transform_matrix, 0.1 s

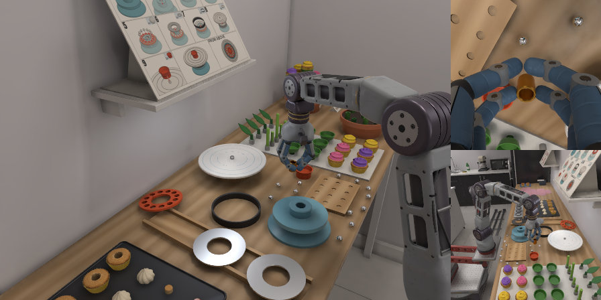R 751 -283 90, 0 0 -100, 81 58 1, 1, tips 18 -10 143, 18 6 142, -18 17 146, -18 -17 146. Camera 412 624 652, 48 -74 -47, -84 -54 -2
matrix: -0.585 0.811 0.005 0.751 0.811 0.585 0.003 -0.283 -0.001 0.005 -1.000 0.090; gripper: 0.001; thumb: 0.018 -0.010 0.143; index: 0.018 0.006 0.142; middle: -0.018 0.017 0.146; ring: -0.018 -0.017 0.146

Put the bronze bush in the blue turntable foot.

matrix: -0.459 0.889 0.001 0.729 0.889 0.459 0.009 -0.237 0.008 0.005 -1.000 0.101; gripper: 0.000; middle: -0.018 0.005 0.142; ring: -0.018 -0.005 0.142
